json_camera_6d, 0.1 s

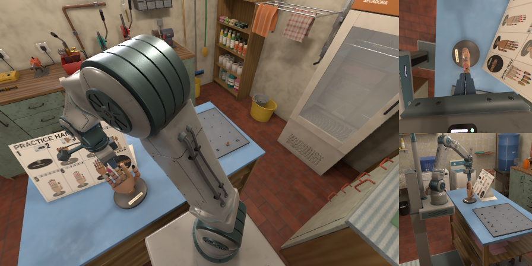R -327 120 598, 0 68 74, -73 -50 46, 2. Base. Camera 776, 0 -68 -74
{"arm": {"position": [-0.327, 0.120, 0.598], "rotation": [-0.685, 0.538, -0.491, -0.728, -0.503, 0.465], "gripper": 0.002}, "base": [0.000, 0.000, 0.000]}

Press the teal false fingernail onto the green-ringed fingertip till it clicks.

{"arm": {"position": [-0.327, 0.120, 0.598], "rotation": [-0.685, 0.538, -0.491, -0.728, -0.504, 0.464], "gripper": 0.000}, "base": [0.000, 0.000, 0.000]}
